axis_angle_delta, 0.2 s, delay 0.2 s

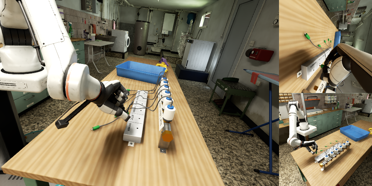R 600 -257 105, 75 16 -65, -26 96 -7, 0, tips 24 50 156, 26 79 157, 9 64 89, -14 61 80, -31 59 72. Base. Camera 577 -721 421, 12 90 -42, 99 -7 12

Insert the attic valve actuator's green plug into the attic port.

position: 3.4 5.6 0.5; rotation: 0.27 -0.32 -0.91 24.7; gripper: 0.0; thumb: 0.2 2.0 -1.0; index: 0.4 -1.9 -1.1; middle: 0.0 -0.1 0.0; ring: 0.0 0.0 0.0; little: 0.1 0.0 0.0
base: 0.0 0.0 0.0
